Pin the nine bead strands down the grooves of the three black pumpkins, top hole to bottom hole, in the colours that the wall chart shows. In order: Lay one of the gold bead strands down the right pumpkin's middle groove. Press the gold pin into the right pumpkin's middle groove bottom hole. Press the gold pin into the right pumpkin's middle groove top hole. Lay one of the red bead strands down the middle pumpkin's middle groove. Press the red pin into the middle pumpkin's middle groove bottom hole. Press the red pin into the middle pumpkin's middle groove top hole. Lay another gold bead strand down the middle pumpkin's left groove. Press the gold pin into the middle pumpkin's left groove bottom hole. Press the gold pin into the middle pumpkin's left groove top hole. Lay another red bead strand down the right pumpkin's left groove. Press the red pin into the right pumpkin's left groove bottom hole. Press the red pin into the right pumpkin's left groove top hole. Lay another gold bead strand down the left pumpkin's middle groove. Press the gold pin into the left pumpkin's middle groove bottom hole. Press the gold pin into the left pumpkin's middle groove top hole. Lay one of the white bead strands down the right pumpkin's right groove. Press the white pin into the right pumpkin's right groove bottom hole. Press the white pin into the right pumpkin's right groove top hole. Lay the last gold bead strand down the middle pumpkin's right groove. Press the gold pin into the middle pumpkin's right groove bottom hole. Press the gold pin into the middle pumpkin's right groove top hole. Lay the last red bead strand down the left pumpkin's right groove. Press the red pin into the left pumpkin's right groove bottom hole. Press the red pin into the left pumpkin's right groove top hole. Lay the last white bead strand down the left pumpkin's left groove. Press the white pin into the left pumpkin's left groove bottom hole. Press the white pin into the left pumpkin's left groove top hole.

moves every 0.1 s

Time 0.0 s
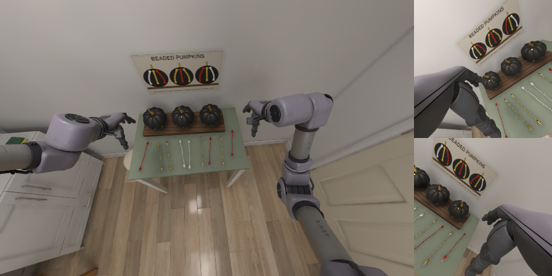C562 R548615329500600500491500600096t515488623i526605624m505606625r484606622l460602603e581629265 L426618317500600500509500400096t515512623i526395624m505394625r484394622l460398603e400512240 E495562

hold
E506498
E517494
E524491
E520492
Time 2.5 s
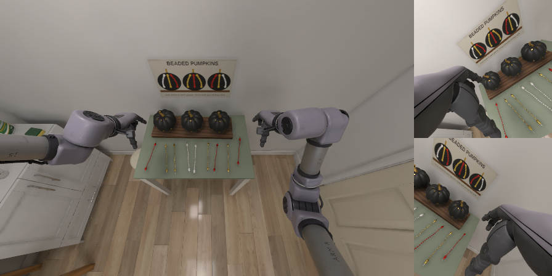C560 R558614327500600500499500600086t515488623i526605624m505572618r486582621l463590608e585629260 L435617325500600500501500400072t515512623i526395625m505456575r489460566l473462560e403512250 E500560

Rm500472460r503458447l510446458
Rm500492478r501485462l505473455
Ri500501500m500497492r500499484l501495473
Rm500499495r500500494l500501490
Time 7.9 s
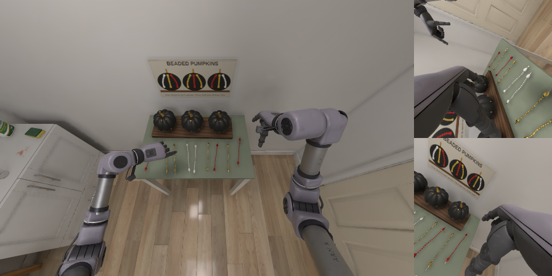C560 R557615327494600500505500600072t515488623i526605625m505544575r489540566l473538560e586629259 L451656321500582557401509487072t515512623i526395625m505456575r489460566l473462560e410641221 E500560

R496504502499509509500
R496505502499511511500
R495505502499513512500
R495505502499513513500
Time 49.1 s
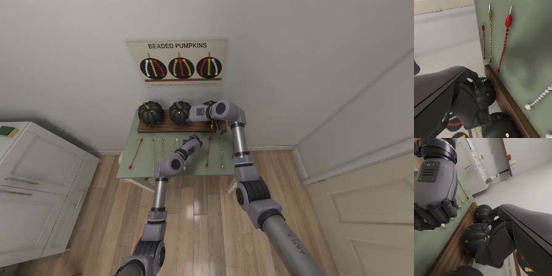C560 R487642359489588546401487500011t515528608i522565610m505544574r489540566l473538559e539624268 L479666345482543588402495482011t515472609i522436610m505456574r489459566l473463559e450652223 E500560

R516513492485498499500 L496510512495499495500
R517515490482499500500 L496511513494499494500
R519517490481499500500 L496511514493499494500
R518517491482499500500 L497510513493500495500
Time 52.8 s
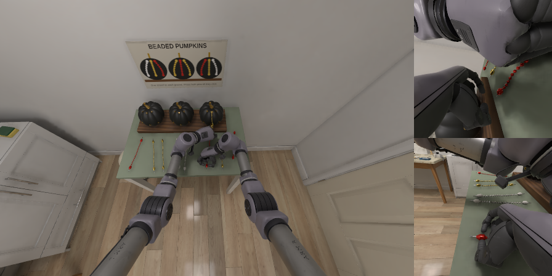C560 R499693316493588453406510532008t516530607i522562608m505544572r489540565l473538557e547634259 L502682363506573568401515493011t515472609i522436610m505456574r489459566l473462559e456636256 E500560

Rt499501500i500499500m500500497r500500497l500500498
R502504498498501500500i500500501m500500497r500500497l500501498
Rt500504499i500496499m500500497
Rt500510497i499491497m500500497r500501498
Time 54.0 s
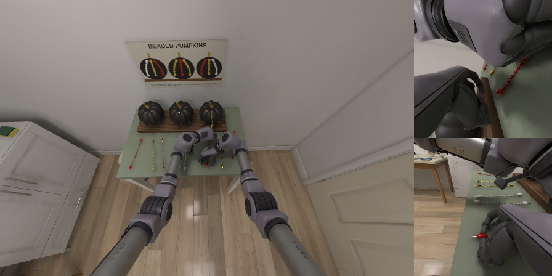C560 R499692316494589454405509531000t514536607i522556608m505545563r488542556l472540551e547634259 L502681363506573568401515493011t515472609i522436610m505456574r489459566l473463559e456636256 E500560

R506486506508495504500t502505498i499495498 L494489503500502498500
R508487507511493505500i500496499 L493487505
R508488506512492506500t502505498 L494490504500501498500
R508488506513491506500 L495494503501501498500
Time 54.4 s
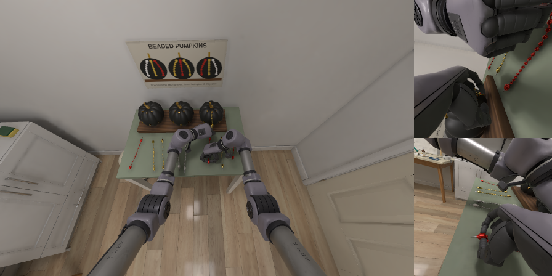C560 R502686320491594468403498522001t514535608i522557609m505545563r488543556l472540551e549636257 L499676365510573568402518496011t515472609i522436610m505456574r489459566l473463559e454636257 E500560

R507491504513491506500 L497500501501501499500
R505494502513491507500 L498504499501501499500
R504496502513491506500 L500507497501501499500
R504497502514490506500 L501509495
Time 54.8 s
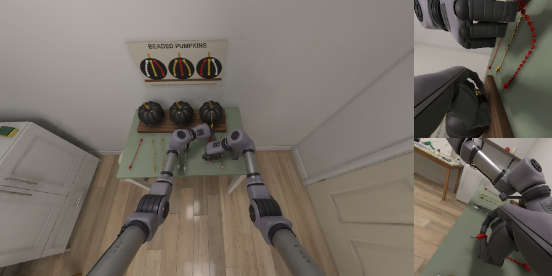C560 R505683322485598486401486507001t514535608i522557609m505545563r488543556l472540551e551638254 L498678364512572569402519497011t515472609i522436610m505456574r489459566l473463559e453636257 E500560

R504497501514490506500 L503509495500501500500
R504497501514491506500 L504510495
R503498502513492506500 L505509495
R503498501514491506500 L506508495500499501500
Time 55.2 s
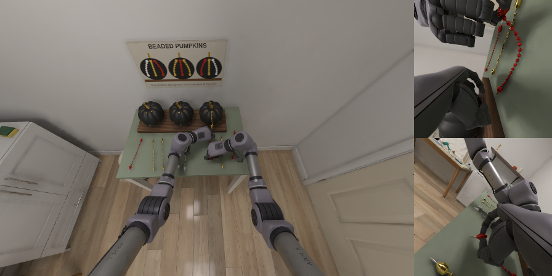C560 R506681323477597504403477489001t514535608i522557609m505545563r488543556l472540551e553641251 L500682362513572569402519498011t515472609i522436610m505456574r489459566l473463559e454637256 E500560

R503497501514491505500 L507508495500498502500
R503498501514492505500 L508509496
R502499501514492506500 L508509496499499502500
R501500501514492505500 L508509496499498502500
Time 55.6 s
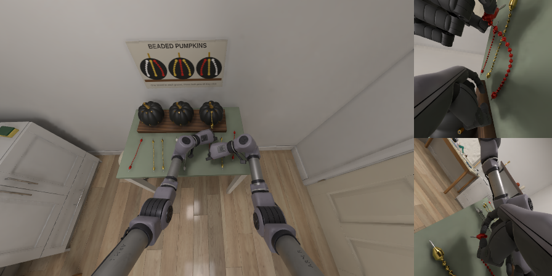C560 R507680324467592521408474471001t514535608i522557609m505545563r488543556l472540551e555642248 L503685360509572568401517496011t515472609i522436610m505456574r489459566l473463559e456637254 E500560

R501501501511494504500 L507508498499498501500
R500502500508496503500 L506506499499499501500
R500501500505497502500 L503502500
hold
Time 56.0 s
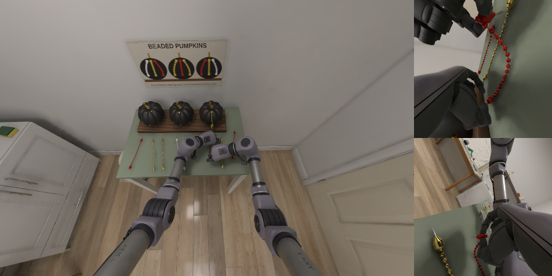C560 R507681325461587531412474461001t514535608i522557609m505545563r488543556l472540551e556643246 L506688360507573568401515494011t515472609i522436610m505456574r489459566l473463559e458637254 E500560

hold
hold
L500502500500499500500
L500504500
L500506500500499501500
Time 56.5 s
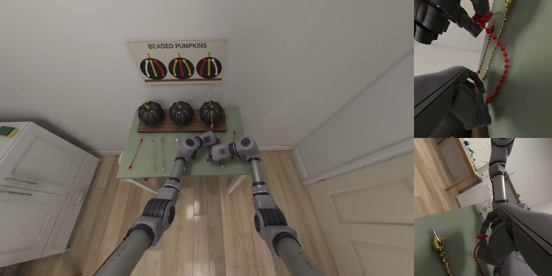C560 R507680325461587531412474461001t514535608i522557609m505545563r488543556l472540551e556643246 L505689360506573568401515493011t515472609i522436610m505456574r489459566l473463559e458637254 E500560

L500506501
L500505500
L500505500
L500506500
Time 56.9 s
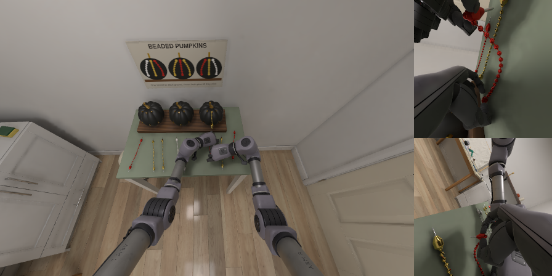C560 R507680325461587531412474461001t514535608i522557609m505545563r488543556l472540551e556643246 L505691360505573568401514493011t515472609i522436610m505456574r489459566l473463559e458637255 E500560

L500505500
L500505500
hold
Lt501502500i500499501
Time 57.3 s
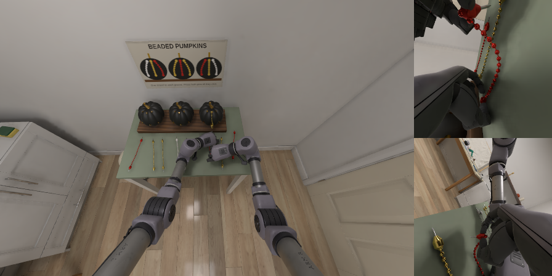C560 R507681325461587531412474461001t514535608i522557609m505545563r488543556l472540551e556643246 L506692360506573568401514493010t515472608i522437608m505456574r489459566l473463559e459636255 E500560

Lt501499499i500501500m500500499r500500499
Lt502497499i500504499m500500497r500500497l500500498
Lt502493498i500507498
Lt502488496i499511496m500500497r500500497l500500497
L499504498500500500500t502488496i499511496m500500497r500500497
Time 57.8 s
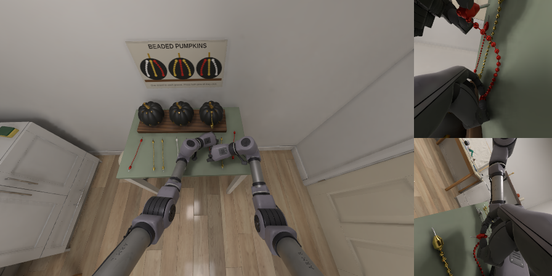C560 R507680325461587531412474461001t514535608i522557609m505545563r488543556l472540551e556643246 L506692360506573568401514493001t516466606i522442606m505456571r489459563l473462557e459636255 E500560

Lt501490497m500500497l500500498
Rt501505498i500495497 L499502498i499509497m500500497r500500497l500500498
L500499499t502489496i499510496m500500497l500500498
R500500500501500500500 L501494499499499500500t502489495i499511495m500500497r500499497l500500498
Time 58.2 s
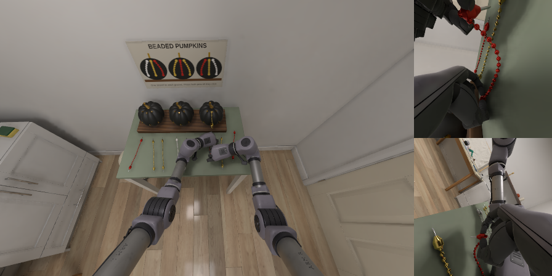C560 R507680325461587531412474461001t514535608i522556608m505545563r488543556l472540551e556643246 L506692360505573568401514492000t515465607i522443608m505456567r489459559l473462554e459636255 E500560

R501498501503498499500 L502489498498499499500t502488494i499512494m500500497r500499497l500499498
R503496501506494499500 L503485497495500497500t502491496i499510496m500500497l500499498
R504494503510491498500 L503486497492499495500t502495498i500506498r500499498l500499498
R505493504512490498500 L504486498490499494500m500499498
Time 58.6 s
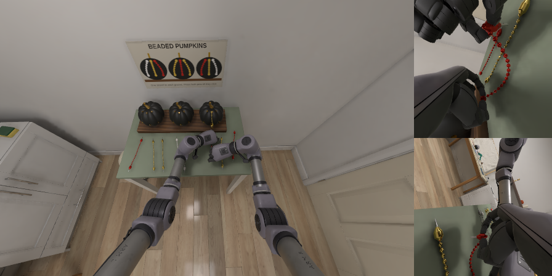C560 R508679326460584536415480452001t514535608i522556608m505545563r488543556l472540551e556643247 L507687359508578562402518490000t514465608i522443609m505456564r488458557l473462552e458637254 E500560

R505493503513489498500 L505486498489499494500r500499499l500499499
R506493503514489497500 L505485499489498494500
R506493503514489497500 L504484499489498494500l500499499
R505493503513489498500 L504484498489498494500
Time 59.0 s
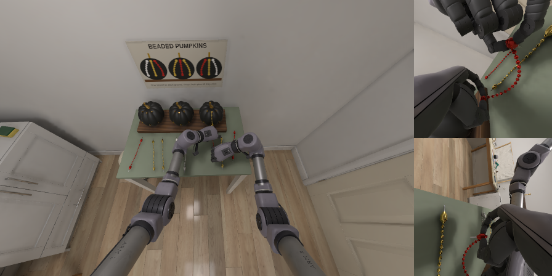C560 R510675328455576546425497433001t514535608i522556608m505545563r488543556l472540551e558643247 L509680357514587547405525483001t515465608i522443609m505455563r488457556l472460551e458635257 E500560

R505493504513489498500 L504484499488498494500
R505493504513489498500 L505483499488498494500
R505492504513489497500 L505483498488498495500
R506492503513488497500 L504482497488498495500
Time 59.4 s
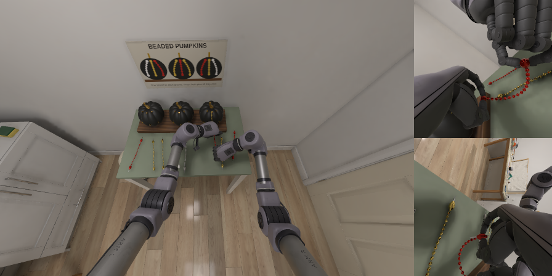C560 R512671330449568553438514423001t514535608i522556608m505545563r488543556l472540551e559642248 L512672356520593532408529475001t515465608i522443609m505455563r488457556l472460551e458632261 E500560

R506492504513489498500 L504483498488498494500
R506493504513489498500t502506498 L504482498488497494500
R506493504514489497500 L504482497488497495500
R506492503514489497500 L504482497488498495500
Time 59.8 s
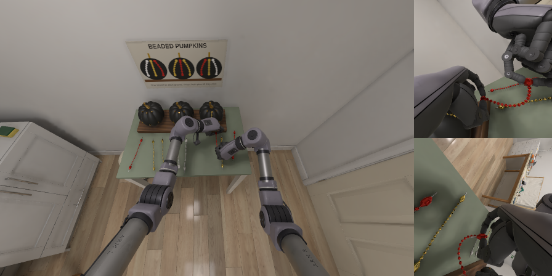C560 R515667332442558557453533418001t514535608i522556608m505545563r488543556l472540551e561641249 L514665354527595515412531465001t515465608i522443609m505455563r488457556l472460551e457628264 E500560

R505493503513489498500i500495498 L505482497488498495500
R505493504513489498500 L504482497488498495500
R505492504513489497500 L504482496488498495500
R506492504513488497500 L504481496488497496500
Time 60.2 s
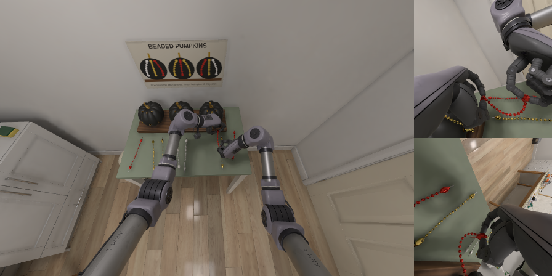C560 R517664333434549557469551420001t514535608i522557609m505545563r488543556l472540551e562641250 L516656352534594499415530457001t515465608i522443609m505455563r488457556l472460551e457625268 E500560

R506492504513488497500 L505481496488497496500
R506492504513489497500 L505482496488497495500
R505492503513489498500 L504482496488498495500
R505494503512490498500 L503484496490498496500
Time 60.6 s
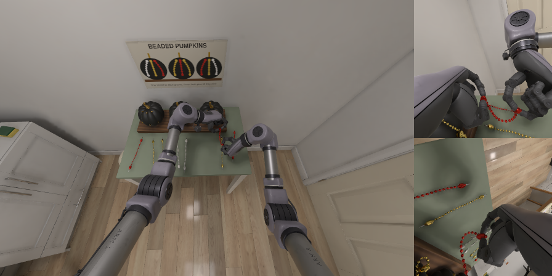C560 R519660334426541554484567428001t514535608i522557609m505545563r488543556l472540551e564640250 L518648349541590484419527448001t515465608i522443609m505455563r488457556l472460551e457621271 E500560

R504495503509493498500 L503487497492498497500
R502496502506496499500 L502491497494499498500
hold
R500500500501499500500
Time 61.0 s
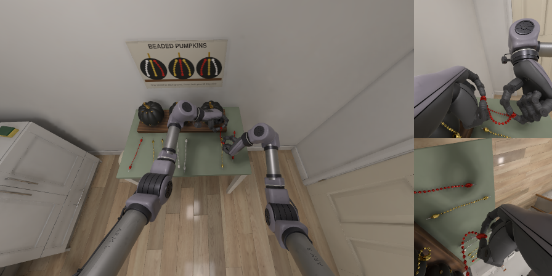C560 R520659335424538553489573432001t514535608i522557609m505545563r488543556l472540551e565640251 L519645348543588479420526445001t515465608i522443609m505455563r488457556l472460551e457620272 E500560

hold
hold
hold
hold
hold
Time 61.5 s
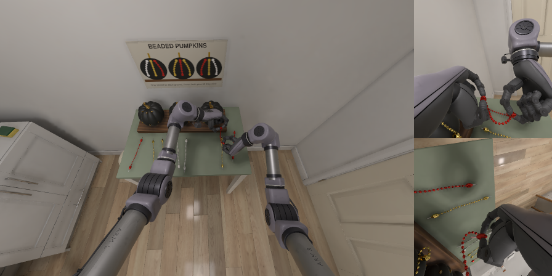C560 R520659335424538552490573432001t514535608i522557609m505545563r488543556l472540551e565640251 L519645348543588479420526445001t515465608i522443609m505455563r488457556l472460551e457620272 E500560

B503503504
B511512517
B522524535
R496499503500500500500 B530533549
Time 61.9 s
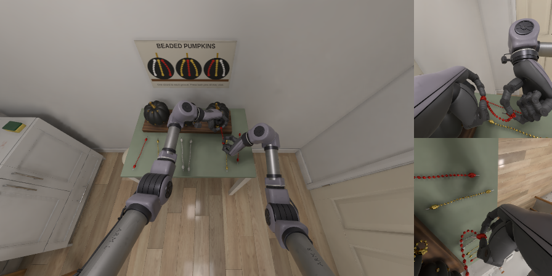C560 R516659336423538551491573432001t514535608i522557609m505545563r488543556l472540551e562640253 L515646349543588479421526444001t515465608i522443609m505455563r488457556l472460551e453620273 E500560

Lt502495499i500506496 B533537554
R499500500 B531535550
B526528541
Lt501493497i500506498 B515517525
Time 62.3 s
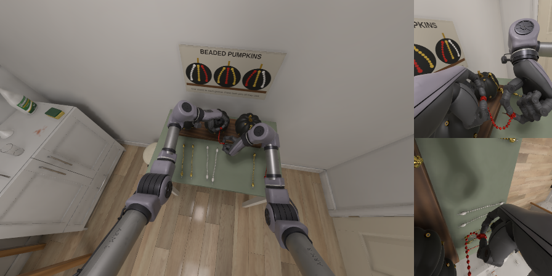C560 R515658337423538551490573432001t514535608i522557609m505545563r488543556l472540551e563640253 L514644350543588479421526444001t516466608i522444609m505455563r488457556l472460551e454619273 E500560

L504501498
hold
hold
hold
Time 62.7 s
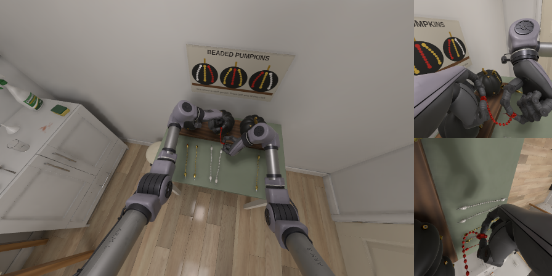C560 R520658334424538553490573432001t514535608i522557609m505545563r488543556l472540551e565639250 L519644347543588478420526446001t515465608i522444609m505455563r488457556l472460551e457619271 E500560

hold
hold
hold
hold
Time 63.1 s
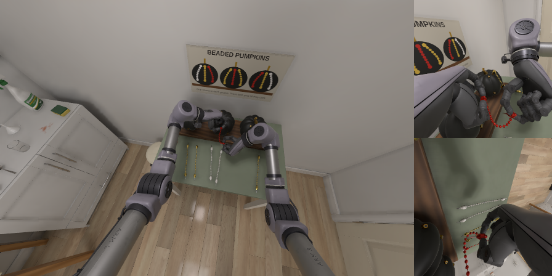C560 R520658334424538553490573432001t514535608i522557609m505545563r488543556l472540551e565639250 L519644347543588479420526446001t515465608i522444609m505455563r488457556l472460551e457619271 E500560

hold
hold
hold
hold
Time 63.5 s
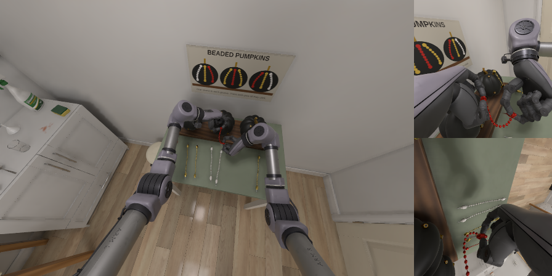C560 R520658334424538553490573432001t514535608i522557609m505545563r488543556l472540551e565639250 L519644347543588479420526446001t515465608i522444610m505455563r488457556l472460551e457619271 E500560

hold
hold
R499502502501501502500 L500500502500498499500
R498505504501503506500 L500501504500496497500
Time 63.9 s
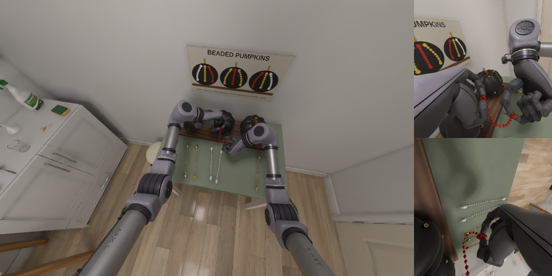C560 R520658335424537553488573433001t514535608i522557609m505545563r488543556l472540551e565639249 L519644348544588479421526445001t515465608i522444610m505455563r488457556l472460551e457619271 E500560

R496508505502504510500 L500502506500494495500
R494510507503506513500t502507497i500493497 L500503507499492494500
R494511508504507514500t502508496i499492496 L500503508499490493500
R494511508504507514500t502510495i499491495 L500502509500489493500
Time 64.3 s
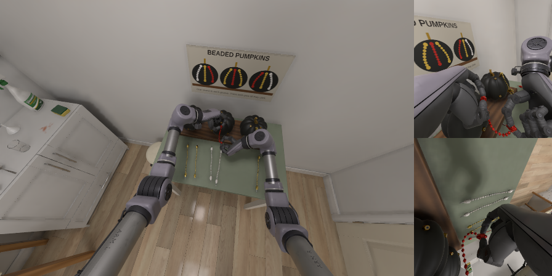C560 R518661337423523559473572436001t514535608i522556609m505545563r488543556l472540551e565641246 L519645350552584483429531437001t515465608i522444610m505455563r488457556l472460551e456622269 E500560

R494512507504508515500t502512495i499490495 L500502509500489493500
R493512507504508515500t503513494i499489494 L501502509500489492500
R493511508504509515500t504514493i499488493 L501504509499489492500i500507496
R495509509504509515500i499487493 L500503509499489493500t502492496i500508495
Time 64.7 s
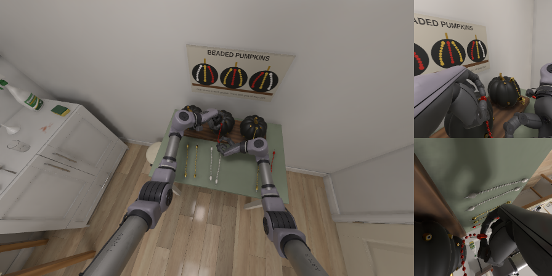C560 R515665342428501570448566446000t514536608i522556609m505545563r488543556l472540551e563643243 L520646355564576493446538425001t515465608i522444610m505455563r488457556l472460551e457625266 E500560

R497508511504508514500 L500503509500489493500t501493497i499506496l500499500
R500506511504507513500 L501504509500490493500
R502504511503506510500 L501504507500492495500
R503502510502505507500 L501504505500494496500
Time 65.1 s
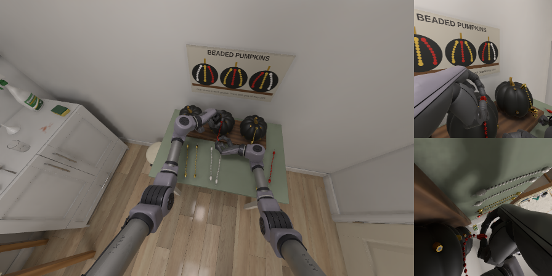C560 R515668347438484576431557455000t514536608i522555609m505545563r488543556l472540551e560643243 L520647359572570502461542418001t515465608i522444609m505455563r488457556l472459551e458628263 E500560

R502500505 L500502503500497498500
Rt503512494i499489494
Rt503508497i499493497
Rt503507497i500494497 L500500500
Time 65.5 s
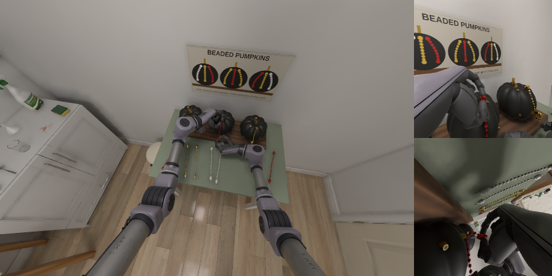C560 R515667348440481578428555457000t513536608i522556609m505545563r488543556l472540551e560643244 L520647360573568504464543417001t515465608i522443609m505455563r488457556l472459551e458628262 E500560

hold
hold
R500502503498498501500 L501502500499499500500
R500504506497496502500 L501503501
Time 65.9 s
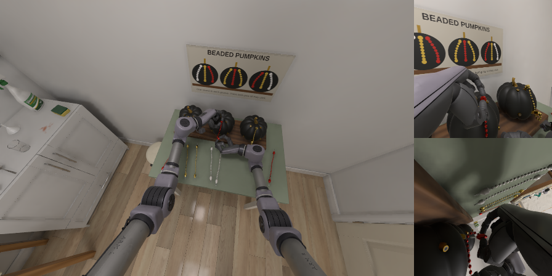C560 R515668349439482577428554456000t514535608i522556610m505545563r488543556l472540551e560642245 L520648360573569504465542416001t515465608i522443609m505455563r488457556l472459551e458629262 E500560

R500502506 L501503502
R499501504499499501500 L500503502
R499501502 L500503501
R500501502 L500502501
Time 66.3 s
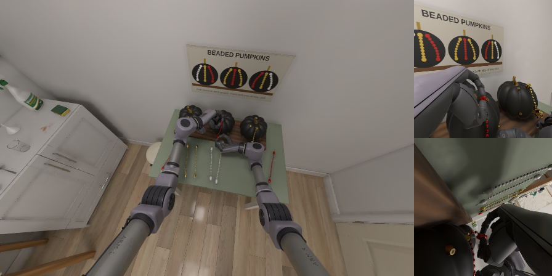C560 R515669350437482576428552453000t514535608i522556609m505545563r488543556l472540551e560639250 L521649361573569504465542416001t515465608i522443609m505455563r488457556l472459551e458628263 E500560

R501500503 L500501501
R501501502
hold
hold
